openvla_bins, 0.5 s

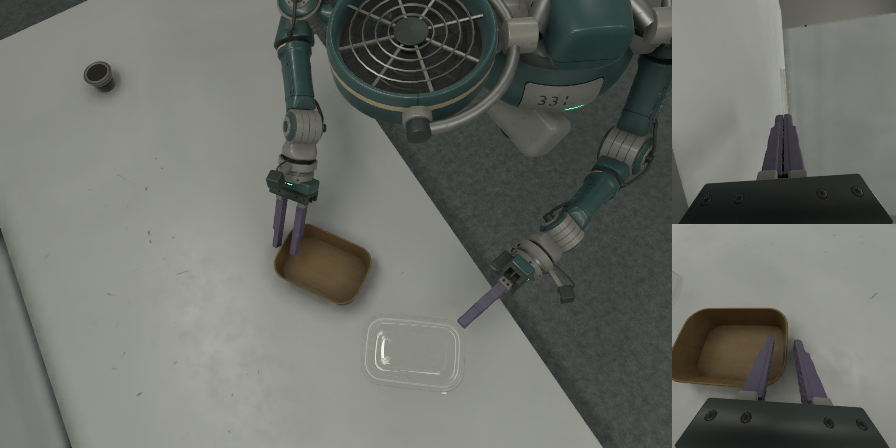R -94 38 1066, -16 90 40, -87 -33 38, 28. L 222 164 964, -75 65 -9, -16 -31 -94, 0. Camera 1032, -8 -38 -92

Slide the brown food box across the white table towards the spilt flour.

127 133 131 129 128 127 89 128 128 128 128 128 128 0
